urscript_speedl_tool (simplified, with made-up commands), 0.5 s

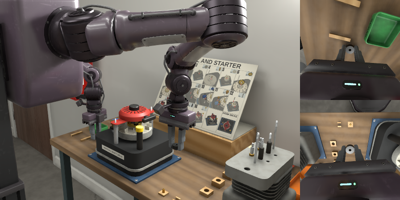R 86 438 901, 0 100 -1, -77 0 64, 25. L -249 581 1291, 0 100 0, 58 0 82, 25. Base. Camera 598, 0 30 95, 100 0 0

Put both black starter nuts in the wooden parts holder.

right: speedl(in_tool([0.000, -0.009, 0.210, 0.00, 0.00, 0.82]), a=5)
right: rq_move(222)
left: speedl(in_tool([0.000, 0.000, 0.000, 0.00, 0.00, 0.00]), a=5)
left: rq_move(222)
set_base([0.000, 0.000, 0.000])
